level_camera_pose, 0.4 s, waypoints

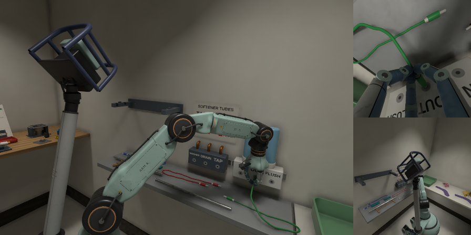R 376 435 727, 9 99 13, 5 -13 99, 1, tips 0 -7 147, 10 6 147, -6 1 148. Base. Camera 542, 1 19 98, 100 -4 0
R594609432509599513505487599001t500500500i500500500m500500500 B500500500

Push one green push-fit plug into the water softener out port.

R595608434509599513505487599012t500518490i478487485m523490483
